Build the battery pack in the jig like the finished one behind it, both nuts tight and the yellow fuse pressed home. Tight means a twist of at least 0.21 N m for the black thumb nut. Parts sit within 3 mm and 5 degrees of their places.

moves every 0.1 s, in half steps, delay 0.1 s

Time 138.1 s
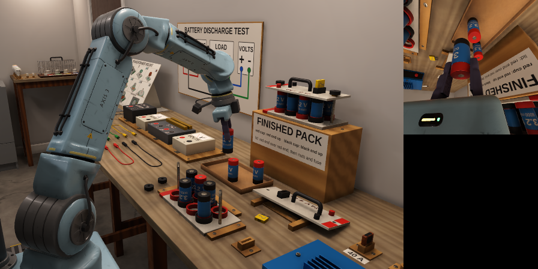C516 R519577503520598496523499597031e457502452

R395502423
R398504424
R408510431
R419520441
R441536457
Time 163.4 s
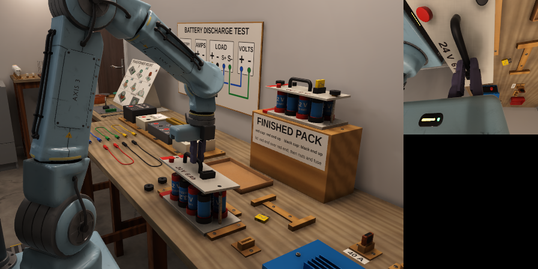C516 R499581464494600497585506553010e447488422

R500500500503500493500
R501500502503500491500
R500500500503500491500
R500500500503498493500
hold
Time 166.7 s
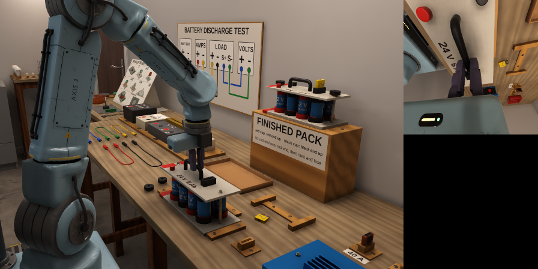C516 R499586464503600501584497554010e446488421

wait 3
R500498500
R500494500
R500488500
R500484500
R500482500
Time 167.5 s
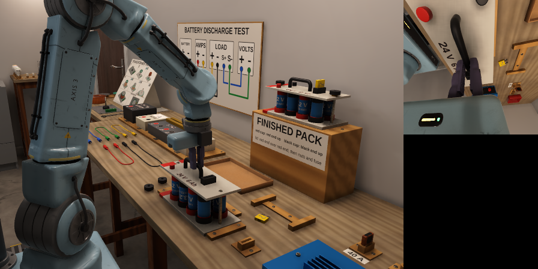C516 R499585464503600501584497554010e446488421

R500484500
R500490500
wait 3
R500500500
R500502500
R500506500
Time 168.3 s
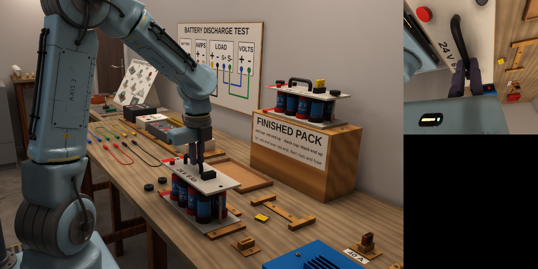C516 R499582464503600501584497554010e445487419

R500508500
R499508498
R500508500502500499500
R500510500
R500510500
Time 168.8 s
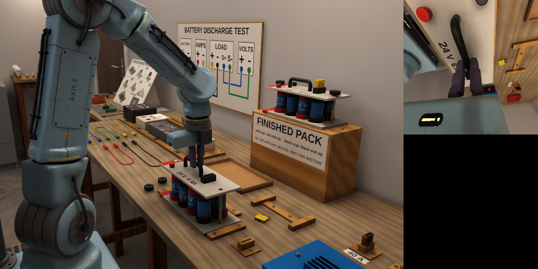C516 R499584464503600501584497554010e445488420

R500510500
R500510500
R500508500
R500498500
hold
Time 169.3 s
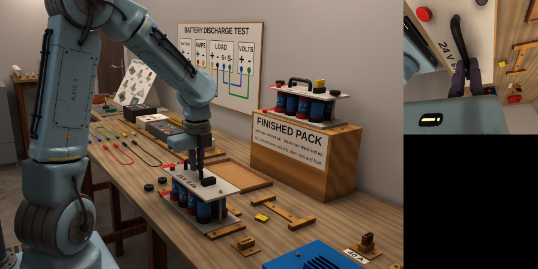C516 R499586464503600502584496554010e446488421

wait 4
R500500500
hold
R500504500
R500508500
R500512500
R500500500
hold
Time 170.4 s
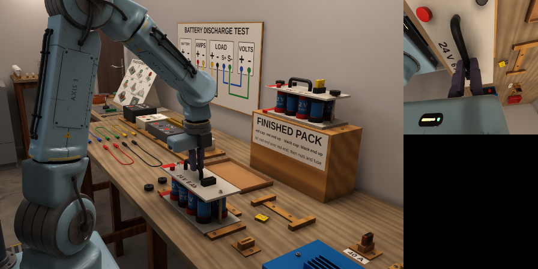C516 R499586464503600502584496553010e446488421

hold
hold
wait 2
R500496500
R500494500
R500488500
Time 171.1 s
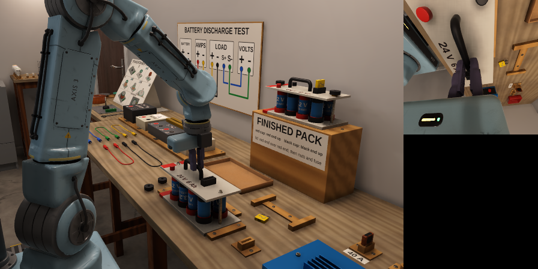C516 R499586464503600502584496554010e446488421

R500484500
R500484500
R500484500502500499500
hold
hold
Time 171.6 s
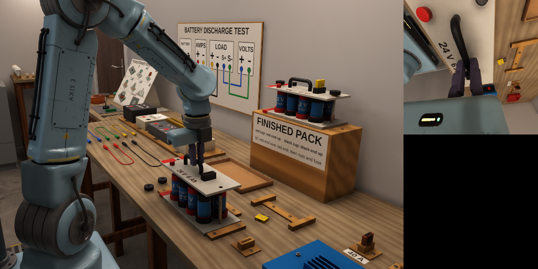C516 R499582464504600502584496554010e445487419

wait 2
R499500498
R501502497
R502504499
R500508500
R498508501
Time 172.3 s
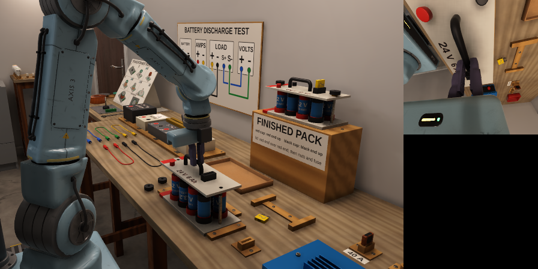C516 R499583464504600502584495554010e445487419

R500508500
R500510500
R500512500
R500510500
R500510500
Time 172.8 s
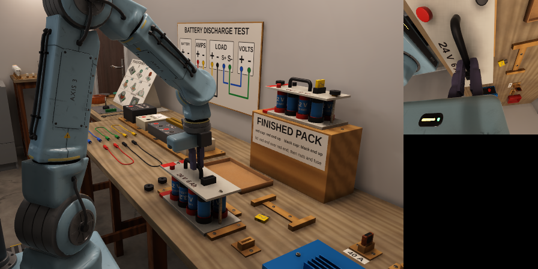C516 R499586464504600502584495554010e445488420

R500508500
R500506500
hold
R500502500
hold
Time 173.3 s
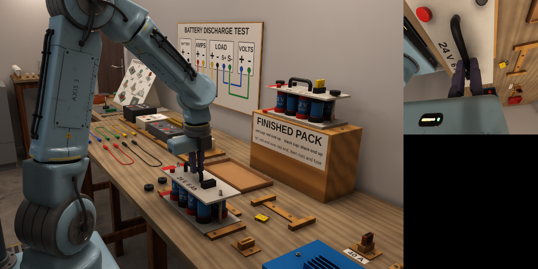C516 R499588464504600502584496554010e446488421

hold
R504502502500500500512
R505500504
R505500504
hold
hold
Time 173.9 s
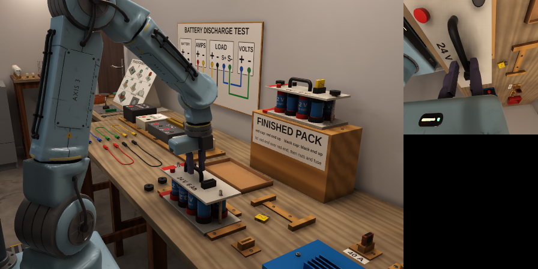C516 R500588464504600502584496553022e447488422

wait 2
R500494500
R500486500
R498476501500498500500
R495468503500492500500
R486470512500470500500
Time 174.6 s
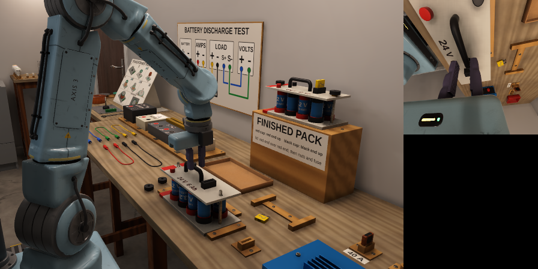C516 R500584465504600502584496555022e446488421

R475480521498446501503
R466490529498426501500
R459496532500412500504
R454500532499406498500
R453500531497404499500
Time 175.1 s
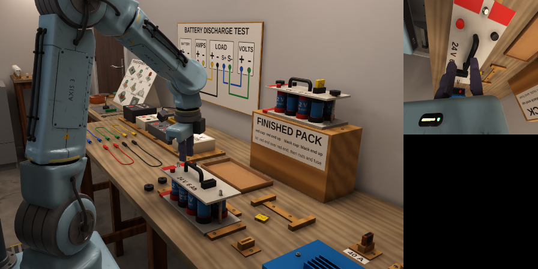C516 R491580471502600503536496593027e443487418

R452500529497402499500
R453498523498404501504
R454498521498404501500
R455500520500406500500
R455504520499406498500
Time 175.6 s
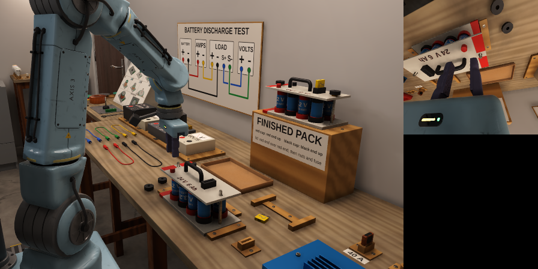C516 R479580478500600502449498586031e441487418

R456508517499404498504
R460518516499404498500
R461526513500404500500
R464534514500406500500
R465540513499406498504
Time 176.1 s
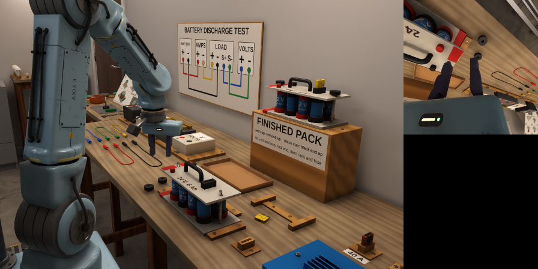C516 R467584482500600501401500512035e440487419

R470546512499406498500
R473550513500406500500
R477550513500418500500
R483548511500436500500
R490544507502462499500e506510534
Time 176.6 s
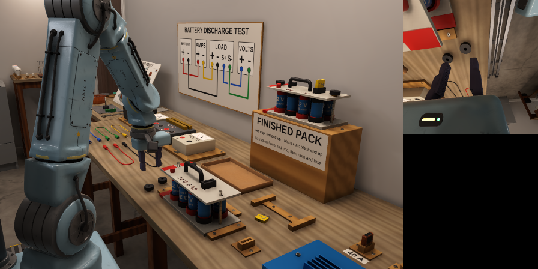C516 R460597486500600500424500435039e443489428

R497540502502484499500
R497530499
R500518500
R500508500
R501502502500500500500
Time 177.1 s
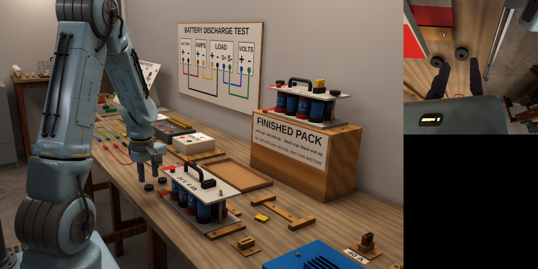C516 R459606486501600501432501426039e445492435

hold
hold
R500518500
R501538502
R502542503
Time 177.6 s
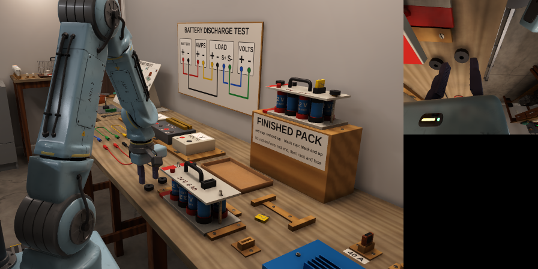C516 R459608487501600501432501426039e446492437

R502532503500500500484
R504518502
R504506502
hold
R501500502
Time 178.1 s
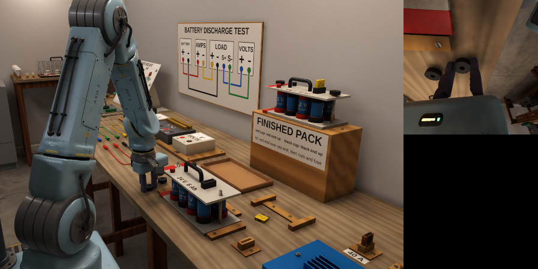C516 R460614487501600501432501426028e448495443

hold
R500500500500500500490
hold
hold
R500494500
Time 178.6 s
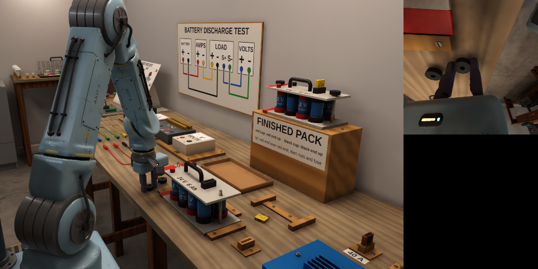C516 R460614487501600501432501426027e448495443

R500484500
R502468499500498500500
R506452498500492500500
R517428494500478500500
R529410490500460500500
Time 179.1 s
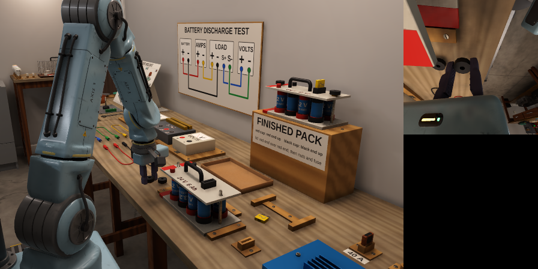C516 R461606487501600501436501423027e447493437

R543408486500444500500
R553420487500436500500
R558446486498430501500
R559474488498426501500
R560490490500424500500
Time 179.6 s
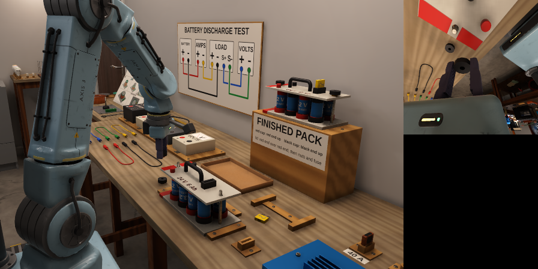C516 R474586484500600501487501401027e446488422

R557500489502430499500
R547506491502442499500
R531514496499462498500
R513516498499484498500
R503512501
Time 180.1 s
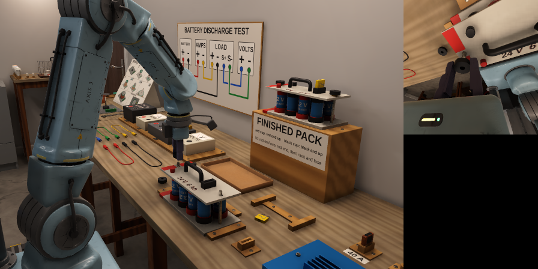C516 R486587482501600501537501407027e451489423

R500508500
hold
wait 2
R500502500
R502506499
R502510499
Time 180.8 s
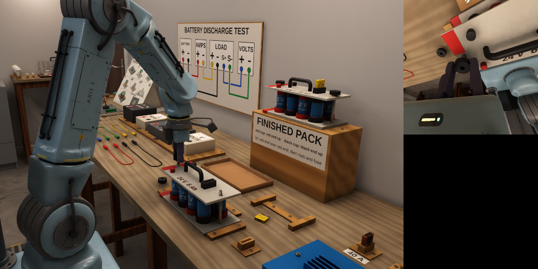C516 R486588482501600501537501407027e452489424

R499510498
R499512498
R500500500500500500500
hold
hold
